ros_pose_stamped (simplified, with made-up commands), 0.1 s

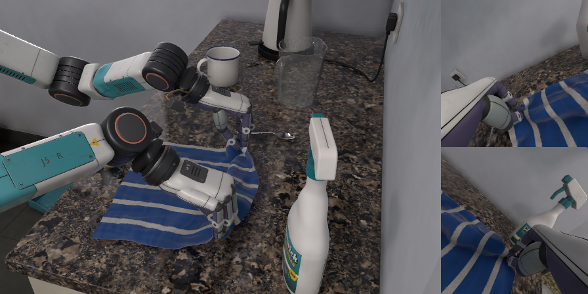R 714 10 54, 23 2 -97, 97 5 24, 0, tips 17 46 122, 21 59 122, 3 51 125, -13 49 119, -28 51 106. L 705 240 53, 26 -4 -97, -92 -30 -23, 0, tips 15 -40 123, 21 -54 121, 4 -51 124, -12 -48 120, -28 -50 106. Camera 815 -490 574, -17 79 -59, 98 21 1
right_pose: {position: {x: 0.7136, y: 0.0095, z: 0.0541}, orientation: {x: 0.683, y: 0.720, z: 0.088, w: 0.080}}
right_gripper: {position: 0.0000}
right_thumb: {thumb_x: 0.0172, thumb_y: 0.0455, thumb_z: 0.1216}
right_index: {index_x: 0.0214, index_y: 0.0593, index_z: 0.1222}
right_middle: {middle_x: 0.0033, middle_y: 0.0506, middle_z: 0.1246}
right_ring: {ring_x: -0.0128, ring_y: 0.0485, ring_z: 0.1193}
right_little: {little_x: -0.0276, little_y: 0.0512, little_z: 0.1064}
left_pose: {position: {x: 0.7047, y: 0.2396, z: 0.0529}, orientation: {x: -0.798, y: 0.588, z: -0.118, w: 0.059}}
left_gripper: {position: 0.0000}
left_thumb: {thumb_x: 0.0153, thumb_y: -0.0403, thumb_z: 0.1234}
left_index: {index_x: 0.0213, index_y: -0.0544, index_z: 0.1210}
left_middle: {middle_x: 0.0038, middle_y: -0.0511, middle_z: 0.1237}
left_ring: {ring_x: -0.0124, ring_y: -0.0480, ring_z: 0.1199}
left_little: {little_x: -0.0281, little_y: -0.0502, little_z: 0.1060}

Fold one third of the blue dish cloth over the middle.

right_pose: {position: {x: 0.7060, y: 0.0087, z: 0.0647}, orientation: {x: 0.681, y: 0.717, z: 0.110, w: 0.098}}
right_thumb: {thumb_x: 0.0172, thumb_y: 0.0619, thumb_z: 0.1131}
right_index: {index_x: 0.0209, index_y: 0.0513, index_z: 0.1201}
right_middle: {middle_x: 0.0046, middle_y: 0.0421, middle_z: 0.1205}
right_ring: {ring_x: -0.0128, ring_y: 0.0484, ring_z: 0.1193}
right_little: {little_x: -0.0275, little_y: 0.0511, little_z: 0.1066}
left_pose: {position: {x: 0.6971, y: 0.2389, z: 0.0635}, orientation: {x: -0.792, y: 0.591, z: -0.135, w: 0.079}}
left_gripper: {position: 0.0001}
left_thumb: {thumb_x: 0.0150, thumb_y: -0.0435, thumb_z: 0.1223}
left_index: {index_x: 0.0212, index_y: -0.0506, index_z: 0.1200}
left_middle: {middle_x: 0.0040, middle_y: -0.0490, middle_z: 0.1227}
left_ring: {ring_x: -0.0125, ring_y: -0.0480, ring_z: 0.1199}
